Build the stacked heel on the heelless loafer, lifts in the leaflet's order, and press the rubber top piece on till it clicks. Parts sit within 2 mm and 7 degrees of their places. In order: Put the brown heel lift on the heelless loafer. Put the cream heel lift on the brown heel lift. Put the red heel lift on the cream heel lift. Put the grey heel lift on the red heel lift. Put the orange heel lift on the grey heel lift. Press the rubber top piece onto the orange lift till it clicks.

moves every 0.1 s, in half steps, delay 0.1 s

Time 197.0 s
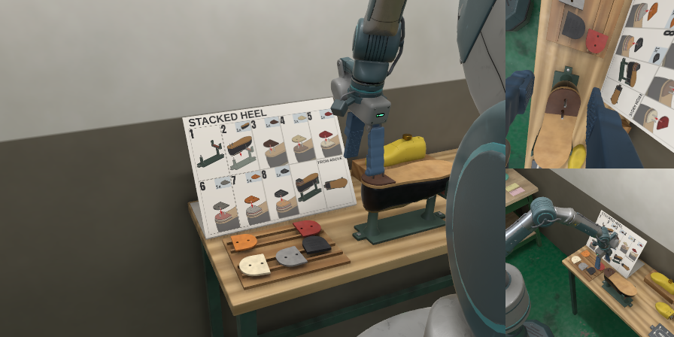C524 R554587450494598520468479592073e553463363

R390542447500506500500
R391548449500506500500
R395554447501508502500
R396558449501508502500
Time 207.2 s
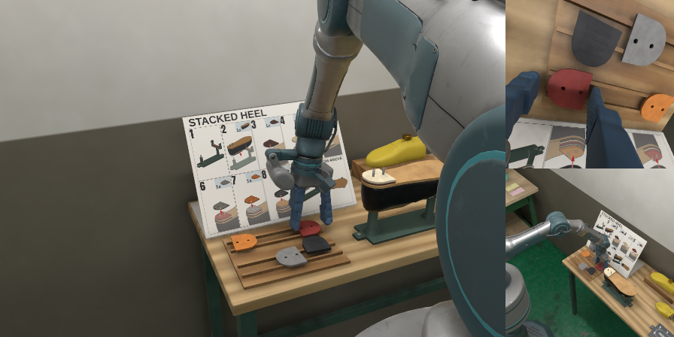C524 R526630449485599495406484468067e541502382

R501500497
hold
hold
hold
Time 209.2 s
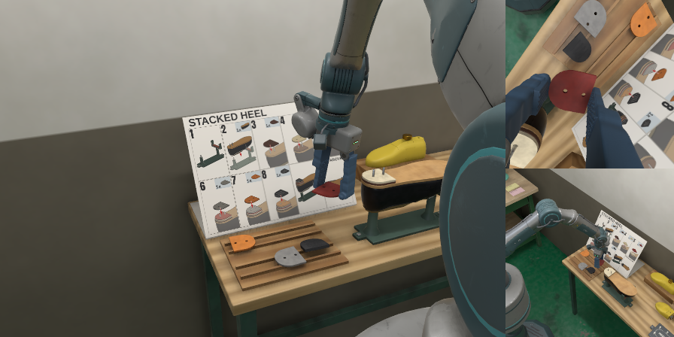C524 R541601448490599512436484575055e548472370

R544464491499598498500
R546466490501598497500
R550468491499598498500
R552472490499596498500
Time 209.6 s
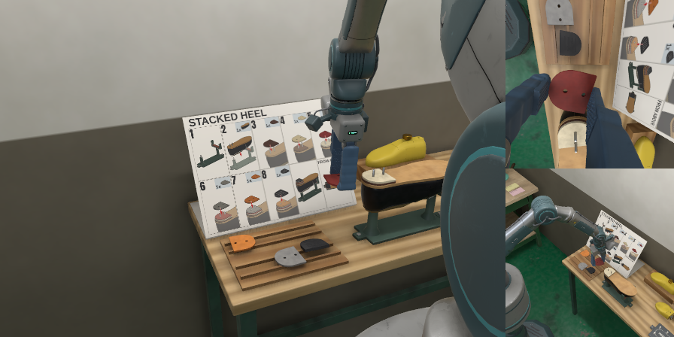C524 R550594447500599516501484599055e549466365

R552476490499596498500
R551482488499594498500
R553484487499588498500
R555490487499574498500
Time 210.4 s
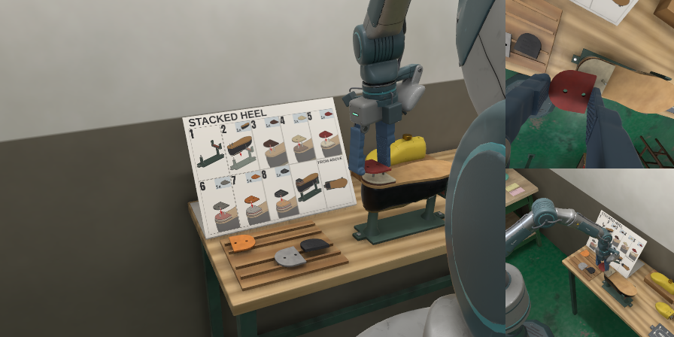C524 R573588443514599506590485540055e556465365

R539504491
R523504493
hold
hold
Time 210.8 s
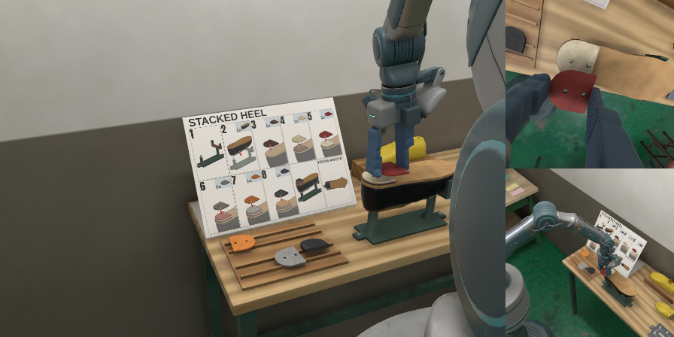C524 R581589442515599505593484534055e561466365

hold
R493496514
R488498529
R484502535
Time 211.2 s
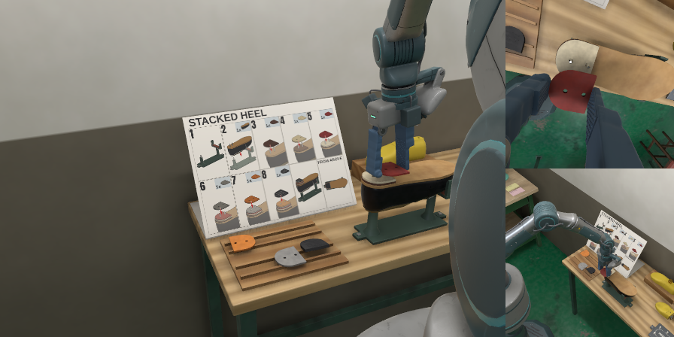C524 R581589443515599505593484534055e560467365

R484504530500502500500
R489504522
R494506511
R497506503
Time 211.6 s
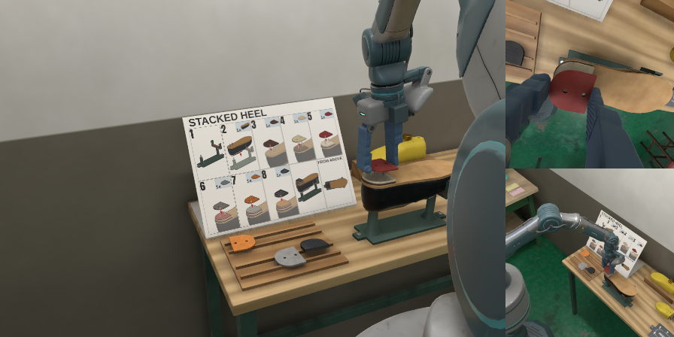C524 R578591450515599505593484533055e559472369

R497508499
R499508498
R501508497
hold
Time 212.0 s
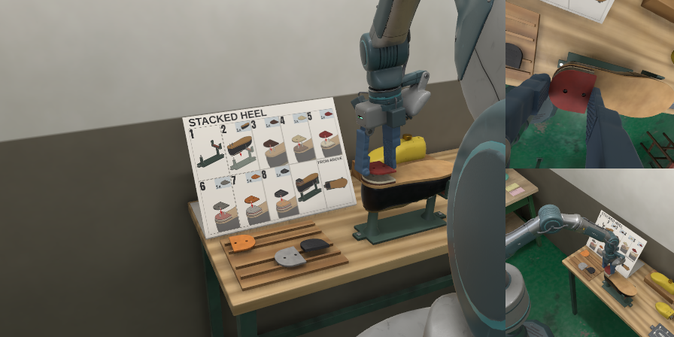C524 R578593451515599505593484533055e559474370

R499500498
hold
hold
R499506496
R499512496500500500510
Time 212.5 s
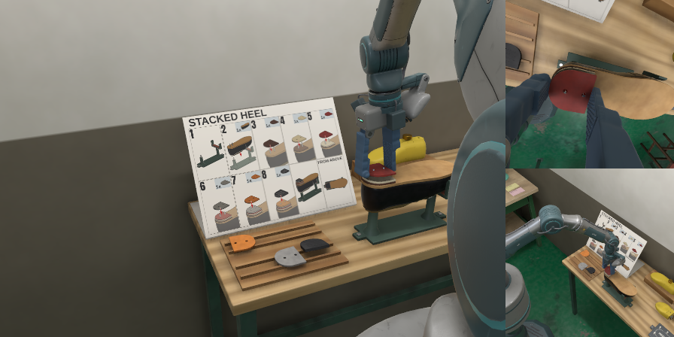C524 R578594451515599505593484533055e559474370

R500510496
hold
hold
hold
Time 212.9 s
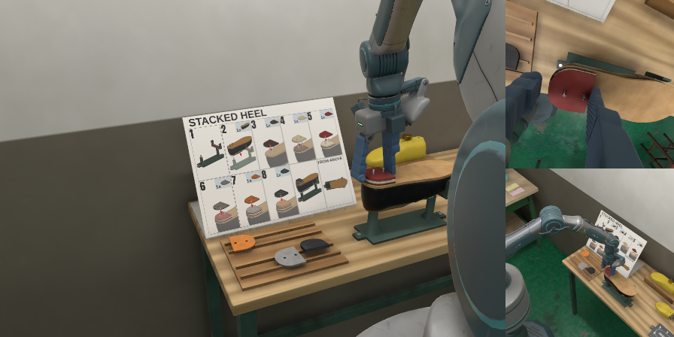C524 R578596451515599505593484533065e559476371

R501486497
R501474497
R501462497
R494458496
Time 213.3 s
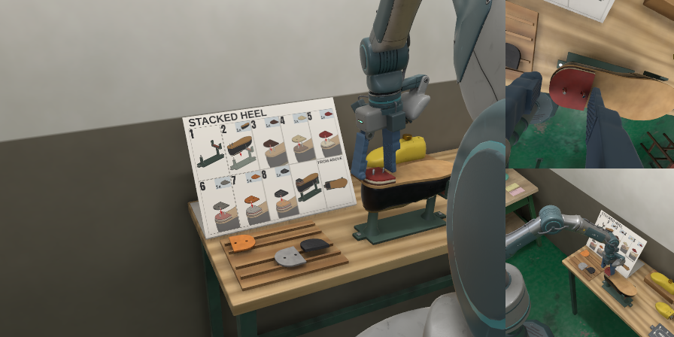C524 R578594451515599505593484533065e559474370

R470460488500494500500
R439470477500486500500
R409488467502460499500
R392512461501432497503
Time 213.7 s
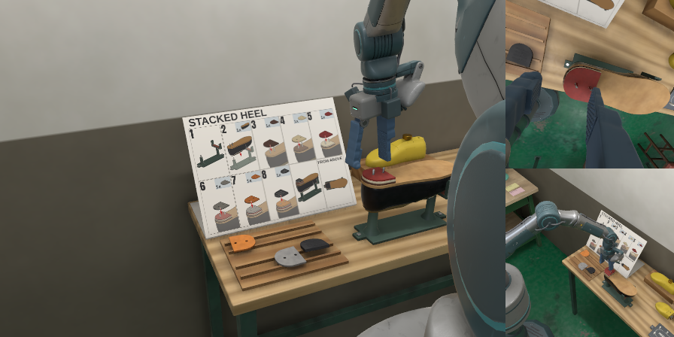C524 R572587449515599506591484538065e555468367

R387532461501412497500
R388546463502400499500
R393556463503396501500
R395562464503396501500
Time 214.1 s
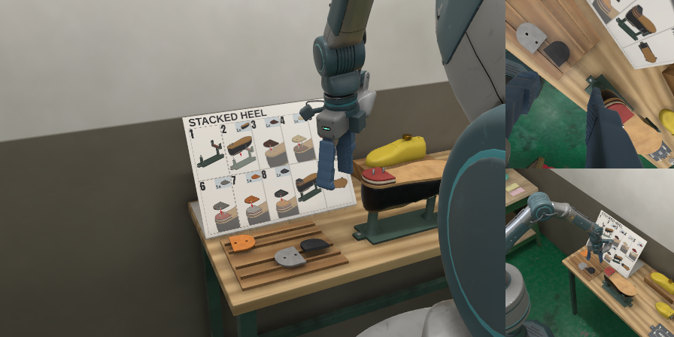C524 R549593441511598515554482582068e545463363

R400568465503398503500
R402572466503404503500
R419578470503426503500
R435580477503452503500
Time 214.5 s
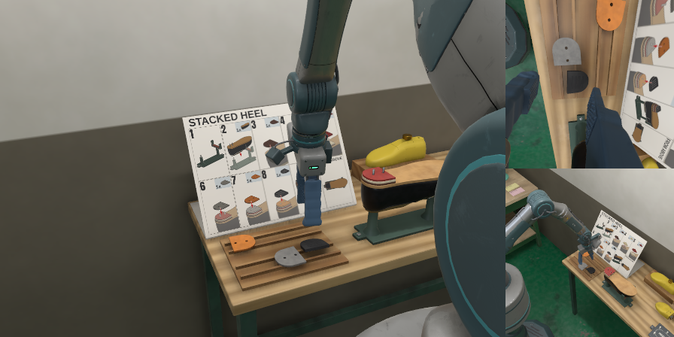C524 R527607434498598520485480597068e536467365

R464572484501476502500
R484552491
R497526497
hold
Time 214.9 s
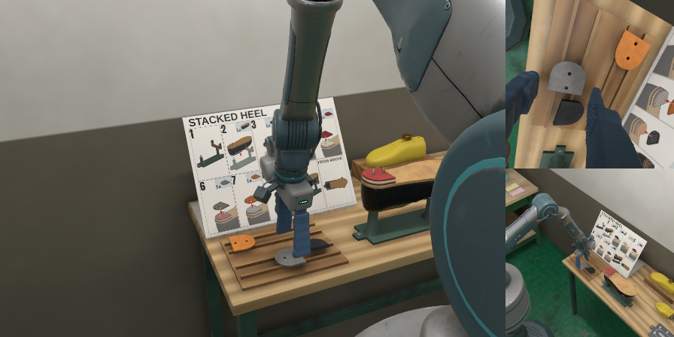C524 R518622431493598519463480591068e532477371

hold
hold
R501508497
R501518497501498502500
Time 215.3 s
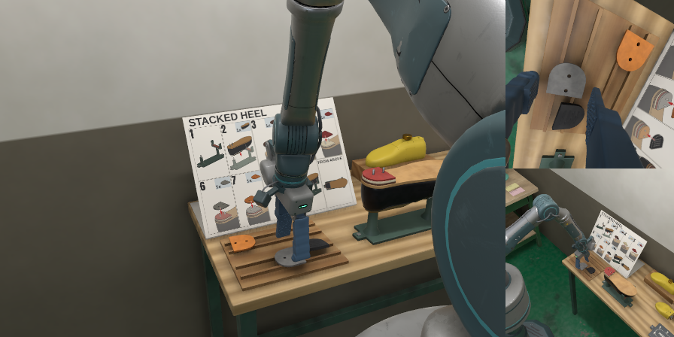C524 R518624431493598519464479591068e532478371

R501524497
R502522499
R501520497
R500518496500500500485
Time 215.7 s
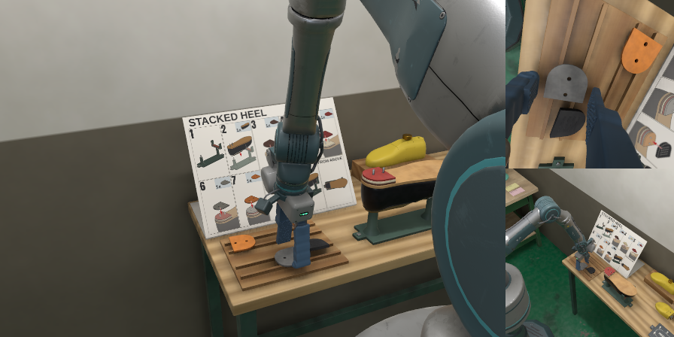C524 R518628431492598519463479590068e532481373

R501510497
hold
hold
hold
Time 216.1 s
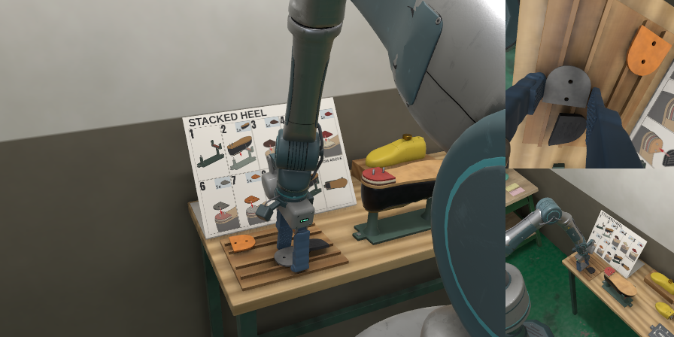C524 R518631431492598519463479591058e532484374

hold
R499494496500500500494
R499482496
R501466497
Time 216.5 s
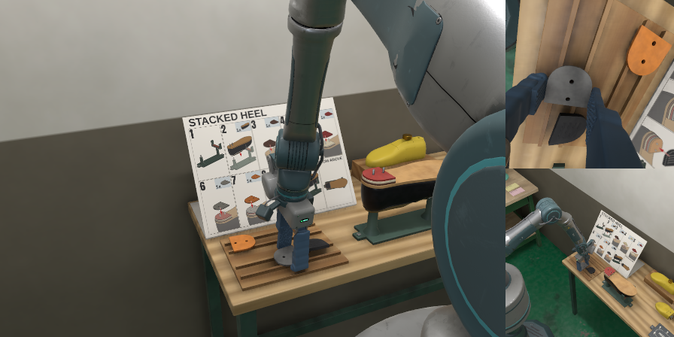C524 R518631431492598519463479591058e532484374

R509446501
R519428505
R539412517
R558404526
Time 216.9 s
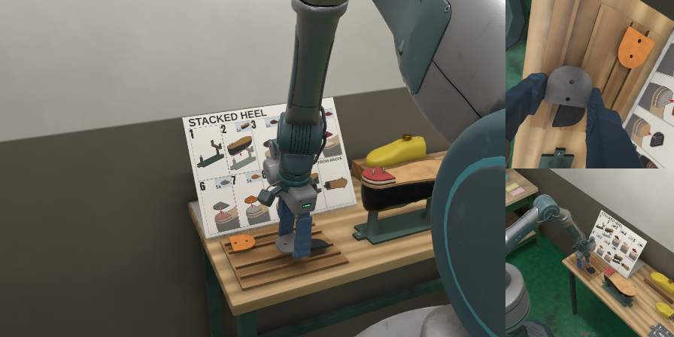C524 R520621432492598520463479590058e534476371

R574404533500502500500
R581410536
R588420538499502498500
R594430540499502498500
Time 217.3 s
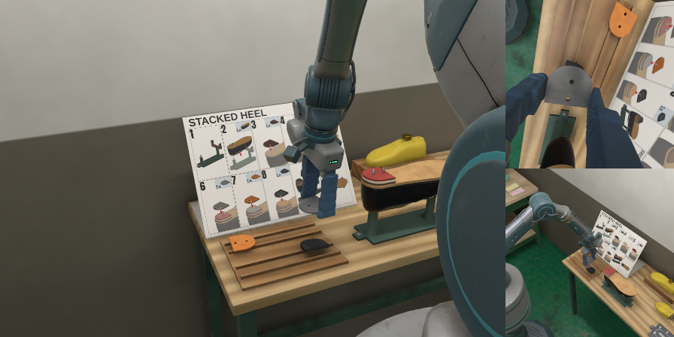C524 R535602439492598520464479591058e543465365

R601444544500502500500
R607456548502502499500
R612472548502504499500
R609484547
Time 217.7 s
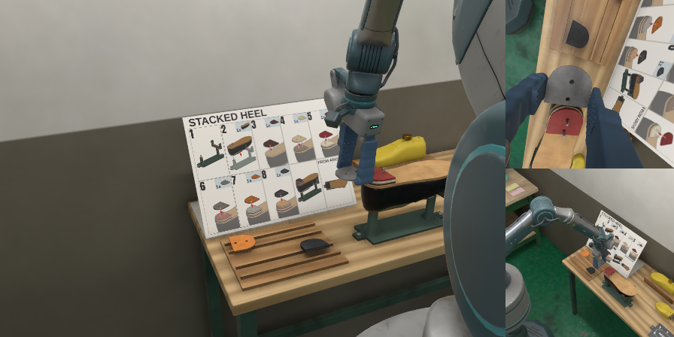C524 R556590449492598519465479591058e555464364

R601492544
R587496539
R564502526
R543506515
